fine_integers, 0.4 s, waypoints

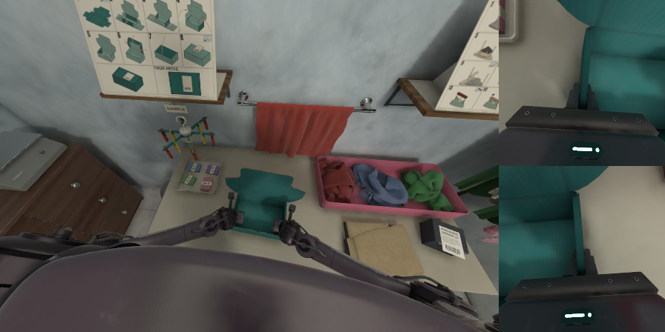R 384 -108 28, 45 0 -90, -2 -100 -1, 9. L 390 132 33, 43 -1 -90, -2 -100 0, 10. Base. Head 10 55. Camera 125 13 849, 56 10 -82, 17 -99 0
38402,-10764,2780,-30547,303,-7186,934,38960,13173,3337,30580,-261,6948,990,0,0,0,1730,9606

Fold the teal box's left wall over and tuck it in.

38420,-10801,2582,-30688,274,-7139,656,39354,13241,2137,30453,-144,6967,734,-14,-3,-9,1715,9607
